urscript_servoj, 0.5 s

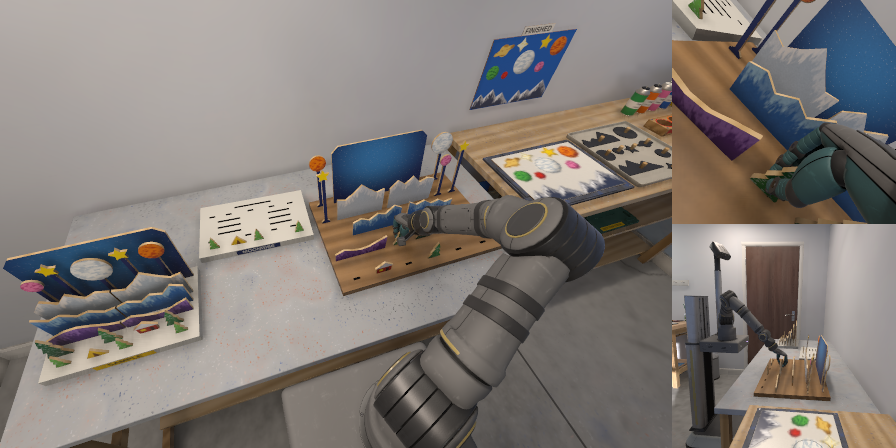R joints 69 52 40 104 -38 5 -12, 494 -219 51, 1 0 -100, 100 0 1, 2, tips 13 32 104, 17 47 106, 3 48 105. Torso joints 590. Base. Head -18 49. Camera 14 134 759, 62 -20 -75, -31 -95 0
servoj([1.2050, 0.9127, 0.7023, 1.8160, -0.6592, 0.0952, -0.2174])
rq_move(248)
set_thumb([0.013, 0.032, 0.104])
set_index([0.017, 0.047, 0.106])
set_middle([0.003, 0.048, 0.105])
set_torso([0.590])
set_base([0.000, 0.000, 0.0000])
set_head([-0.3140, 0.8549])

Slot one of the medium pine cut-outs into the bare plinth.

servoj([1.2380, 0.8732, 0.7478, 1.8329, -0.6453, 0.1322, -0.2184])
rq_move(255)
set_thumb([0.013, 0.040, 0.102])
set_index([0.017, 0.040, 0.104])
set_middle([0.004, 0.045, 0.104])
